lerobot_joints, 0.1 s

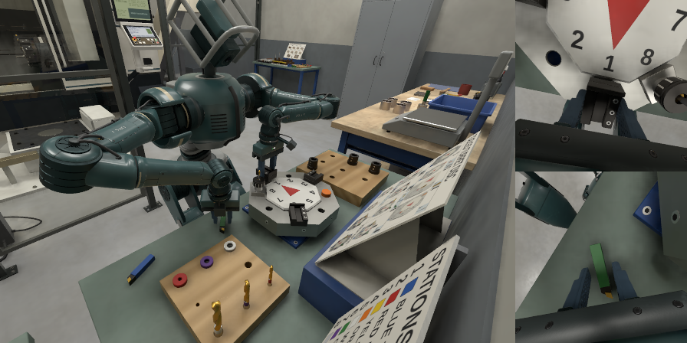R joints 101 63 -123 137 -92 64 120, 266 -196 823, -15 17 -97, 76 65 0, 34. L joints 89 19 -88 126 90 -93 99, 281 19 909, 0 0 -100, -13 -99 0, 46. Torso joints 335. Base. Camera 687 -593 1350, -51 69 -51, 79 61 4
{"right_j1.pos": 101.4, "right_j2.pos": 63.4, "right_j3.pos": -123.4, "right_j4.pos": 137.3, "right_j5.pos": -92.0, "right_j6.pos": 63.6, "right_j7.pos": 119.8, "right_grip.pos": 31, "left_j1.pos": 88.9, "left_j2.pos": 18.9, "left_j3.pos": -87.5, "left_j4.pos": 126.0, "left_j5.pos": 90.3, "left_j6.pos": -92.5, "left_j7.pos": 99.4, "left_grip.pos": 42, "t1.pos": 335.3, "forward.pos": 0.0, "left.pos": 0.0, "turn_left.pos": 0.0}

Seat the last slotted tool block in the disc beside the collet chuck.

{"right_j1.pos": 101.4, "right_j2.pos": 63.4, "right_j3.pos": -123.4, "right_j4.pos": 137.3, "right_j5.pos": -92.0, "right_j6.pos": 63.5, "right_j7.pos": 119.9, "right_grip.pos": 31, "left_j1.pos": 88.0, "left_j2.pos": 19.0, "left_j3.pos": -88.5, "left_j4.pos": 126.1, "left_j5.pos": 88.8, "left_j6.pos": -92.0, "left_j7.pos": 99.3, "left_grip.pos": 33, "t1.pos": 335.5, "forward.pos": -0.2, "left.pos": -0.1, "turn_left.pos": 0.0}
